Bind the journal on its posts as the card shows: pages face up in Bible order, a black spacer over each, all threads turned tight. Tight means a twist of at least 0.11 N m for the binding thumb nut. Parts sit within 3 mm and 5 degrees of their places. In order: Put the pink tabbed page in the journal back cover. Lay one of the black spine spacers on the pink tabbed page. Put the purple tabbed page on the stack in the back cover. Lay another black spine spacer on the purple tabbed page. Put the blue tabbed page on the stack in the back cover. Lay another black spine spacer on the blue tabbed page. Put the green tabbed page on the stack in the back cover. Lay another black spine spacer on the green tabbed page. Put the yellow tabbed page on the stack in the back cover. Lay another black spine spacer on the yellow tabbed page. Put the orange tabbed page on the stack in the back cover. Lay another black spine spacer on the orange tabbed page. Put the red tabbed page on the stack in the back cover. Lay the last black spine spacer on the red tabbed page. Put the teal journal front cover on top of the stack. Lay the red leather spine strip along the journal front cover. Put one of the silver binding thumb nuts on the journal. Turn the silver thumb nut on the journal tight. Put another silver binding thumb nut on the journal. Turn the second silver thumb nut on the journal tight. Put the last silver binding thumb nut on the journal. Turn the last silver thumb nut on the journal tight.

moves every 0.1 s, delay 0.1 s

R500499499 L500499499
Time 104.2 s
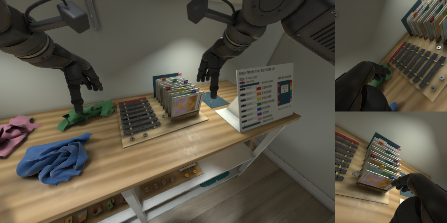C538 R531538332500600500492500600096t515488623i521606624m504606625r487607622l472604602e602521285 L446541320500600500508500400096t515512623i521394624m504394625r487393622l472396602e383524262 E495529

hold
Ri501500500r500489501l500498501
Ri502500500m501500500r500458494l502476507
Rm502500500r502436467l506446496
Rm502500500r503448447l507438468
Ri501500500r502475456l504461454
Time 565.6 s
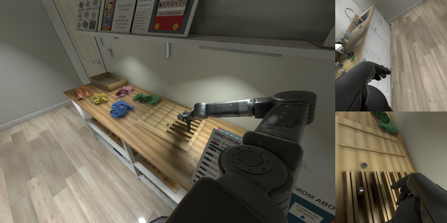C538 R531635382500600500475500597063t515494625i517601625m506541579r490540566l479539559e600555323 L381570216500600500596500471096t515512623i521394624m504394625r487393622l472396602e397554137 E457539

Rm500502497
hold
Rt500509502i499497501
R497500501500498500500t500515502i499491501
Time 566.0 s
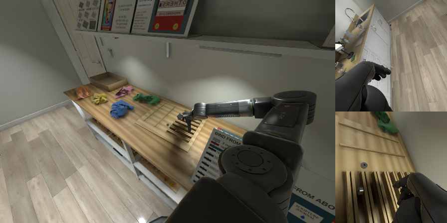C538 R531635382500600500475500597070t515488623i516603625m506543575r490540566l478539560e600555323 L381570216500600500596500471096t515512623i521394624m504394625r487393622l472396602e397554137 E457539

R495501501500495499500t500517501i499488500
R494502500500493499500t500512500i500490500
R493502500501492499500t500510500i500491500
R493502501501492499500t500512500i500488500
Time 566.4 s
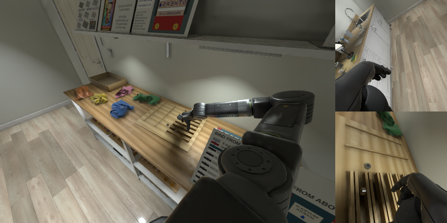C538 R529636382501600500468500595046t515506624i515590625m506543575r490540566l478539560e599555324 L381570216500600500596500471096t515512623i521394624m504394625r487393622l472396602e397554137 E457539

R492502501501492499500t500514500i500489500
R492502501500492500500t500511500i500490500
R492502500500492499500t500508500i500489500
R492502500501491499500t500501499i500495499m500500499r500500499l500500499
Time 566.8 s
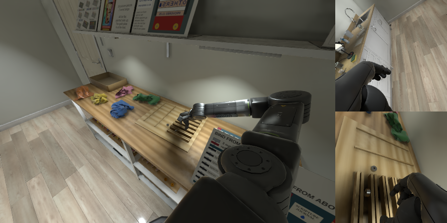C538 R527637383502600501458500591025t515520625i515577626m506543575r490540566l478539560e599555325 L381570216500600500596500471096t515512623i521394624m504394625r487393622l472396602e397554137 E457539

R492502500501491499500t500498500i500497500r500500501l501500500
R493502501501492499500t500499500i500498500r500500501
R493502501500492499500t500504500i500494500m500500499r500500499l500500499
R492502501500492500500t500502500i500497500m500500501r500500499l500501500
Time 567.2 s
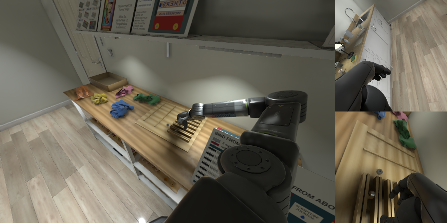C538 R524638383503600503447499585022t515520624i515572626m506543574r490540566l479539560e598556326 L381570216500600500596500471096t515512623i521394624m504394625r487393622l472396602e397554137 E457539

R492501500501492500500t500503500i500497500m500500501
R492501500501491499500t500501500i500501500r500500501l500500501
R492502500501491499500
R492502501500492499500
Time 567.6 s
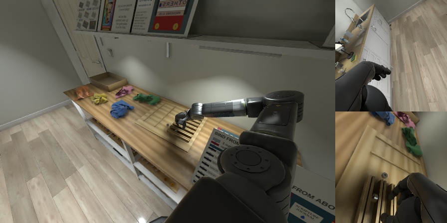C538 R521639383504600504436499577018t515524624i515570625m506543574r490540566l479539560e596557328 L381570216500600500596500471096t515512623i521394624m504394625r487393622l472396602e397554137 E457539

R493502501500492499500
R492502501501492499500
R492502500501492499500
R492502500501492499500
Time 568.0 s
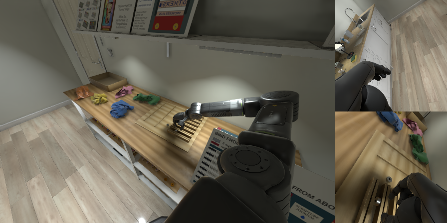C538 R518640383505600505429499570018t515524624i515570625m506543574r490540566l478539560e595558329 L381570216500600500596500471096t515512623i521394624m504394625r487393622l472396602e397554137 E457539

R493502500500491499500
R493502500500491500500
R493501501500492500500
R494501501501494499500
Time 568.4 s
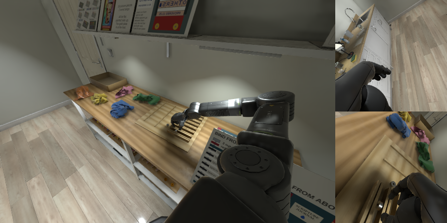C538 R516640383505600506421500561018t515524624i515570625m506543574r490540566l478539560e594559330 L381570216500600500596500471096t515512623i521394624m504394625r487393622l472396602e397554137 E457539

R495501500501495499500
hold
hold
hold
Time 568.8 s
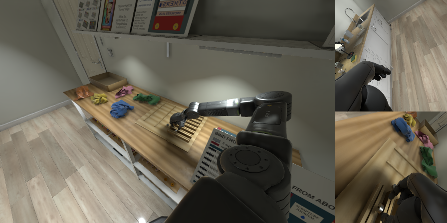C538 R514641383505600508417500556018t515524624i515570625m506543574r490540566l478539560e593559331 L381570216500600500596500471096t515512623i521394624m504394625r487393622l472396602e397554137 E457539

hold
R499500501
R498500501
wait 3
R499501500
R499503499
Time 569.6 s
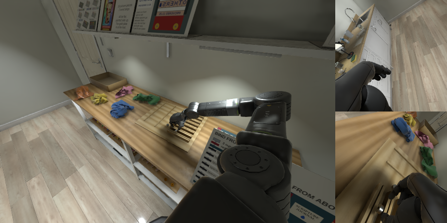C538 R514641383505600508418500557018t515524624i515570625m506543574r490540566l478539560e592559331 L381570216500600500596500471096t515512623i521394624m504394625r487393622l472396602e397554137 E457539

R499505499499500500500
R499506499
R500506499
R500506499
